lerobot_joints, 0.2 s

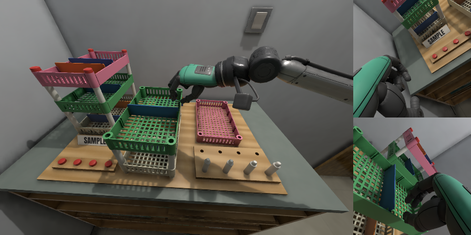R joints 98 65 -76 126 91 -37 -9, 473 -53 1101, 41 30 -86, 29 86 43, 14, tips 15 32 124, 24 61 126, 6 61 125, -10 40 66, -22 40 59. L joints 120 134 -67 132 111 -92 -6, 227 445 1112, 0 0 -100, -99 15 0, 19, tips 17 -23 107, 17 -71 107, 7 -44 74, -10 -40 66, -21 -39 60. Torso joints 235. Base. Camera 148 -9 1296, 76 -9 -64, -10 -99 1
{"right_j1.pos": 98.1, "right_j2.pos": 65.1, "right_j3.pos": -76.2, "right_j4.pos": 125.7, "right_j5.pos": 91.0, "right_j6.pos": -37.3, "right_j7.pos": -8.8, "right_grip.pos": 14, "right_thumb_x.pos": 14.8, "right_thumb_y.pos": 32.2, "right_thumb_z.pos": 124.5, "right_index_x.pos": 23.6, "right_index_y.pos": 61.1, "right_index_z.pos": 125.6, "right_middle_x.pos": 6.2, "right_middle_y.pos": 61.0, "right_middle_z.pos": 125.1, "right_ring_x.pos": -9.8, "right_ring_y.pos": 40.2, "right_ring_z.pos": 65.8, "right_little_x.pos": -21.8, "right_little_y.pos": 39.6, "right_little_z.pos": 59.0, "left_j1.pos": 120.1, "left_j2.pos": 133.8, "left_j3.pos": -67.2, "left_j4.pos": 132.2, "left_j5.pos": 110.7, "left_j6.pos": -92.3, "left_j7.pos": -6.1, "left_grip.pos": 19, "left_thumb_x.pos": 16.8, "left_thumb_y.pos": -23.4, "left_thumb_z.pos": 106.6, "left_index_x.pos": 16.8, "left_index_y.pos": -70.6, "left_index_z.pos": 107.4, "left_middle_x.pos": 6.5, "left_middle_y.pos": -43.6, "left_middle_z.pos": 73.9, "left_ring_x.pos": -10.0, "left_ring_y.pos": -40.3, "left_ring_z.pos": 66.0, "left_little_x.pos": -21.4, "left_little_y.pos": -39.0, "left_little_z.pos": 59.6, "t1.pos": 235.1, "forward.pos": 0.0, "left.pos": 0.0, "turn_left.pos": 0.0}

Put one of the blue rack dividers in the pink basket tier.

{"right_j1.pos": 98.8, "right_j2.pos": 60.7, "right_j3.pos": -76.8, "right_j4.pos": 118.4, "right_j5.pos": 86.3, "right_j6.pos": -38.7, "right_j7.pos": 0.8, "right_grip.pos": 14, "right_thumb_x.pos": 14.7, "right_thumb_y.pos": 32.5, "right_thumb_z.pos": 124.4, "right_index_x.pos": 23.6, "right_index_y.pos": 61.0, "right_index_z.pos": 125.6, "right_middle_x.pos": 6.2, "right_middle_y.pos": 60.9, "right_middle_z.pos": 125.0, "right_ring_x.pos": -9.9, "right_ring_y.pos": 40.1, "right_ring_z.pos": 65.8, "right_little_x.pos": -20.9, "right_little_y.pos": 38.9, "right_little_z.pos": 59.6, "left_j1.pos": 120.1, "left_j2.pos": 133.8, "left_j3.pos": -67.2, "left_j4.pos": 132.1, "left_j5.pos": 110.8, "left_j6.pos": -92.4, "left_j7.pos": -6.1, "left_grip.pos": 20, "left_thumb_x.pos": 16.8, "left_thumb_y.pos": -23.3, "left_thumb_z.pos": 106.8, "left_index_x.pos": 17.3, "left_index_y.pos": -71.0, "left_index_z.pos": 107.9, "left_middle_x.pos": 6.4, "left_middle_y.pos": -43.6, "left_middle_z.pos": 74.5, "left_ring_x.pos": -10.0, "left_ring_y.pos": -40.0, "left_ring_z.pos": 66.0, "left_little_x.pos": -21.1, "left_little_y.pos": -39.4, "left_little_z.pos": 59.6, "t1.pos": 235.0, "forward.pos": 0.0, "left.pos": 0.0, "turn_left.pos": 0.0}
